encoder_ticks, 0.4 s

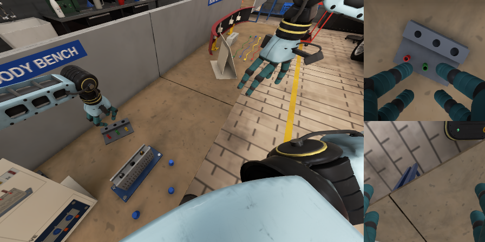R joints 34 121 -15 116 -57 98 105, 314 -420 328, 0 0 -100, 0 100 0, 112, tips 19 -66 131, 19 66 131, -19 66 131, -19 -66 131. L joints 101 22 -108 77 -89 78 -5, 579 119 140, 18 11 -98, 51 -86 0, 25, tips 19 20 131, 19 -21 131, -19 -20 131, -19 20 131. Torso joints 697. Base. Camera 120 -35 569, 55 -27 -79, -45 -90 0
2439,3425,1879,3369,1402,3162,3244,112,19,-66,131,19,66,131,-19,66,131,-19,-66,131,3201,2301,816,2924,1038,2933,1988,25,19,20,131,19,-21,131,-19,-20,131,-19,20,131,697,0,0,2048

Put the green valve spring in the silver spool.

2440,3426,1878,3370,1403,3163,3244,112,19,-66,131,19,66,131,-19,66,131,-19,-66,131,3162,2286,805,2872,1020,2897,1962,25,19,21,131,19,-21,131,-19,-21,131,-19,20,131,697,0,0,2048
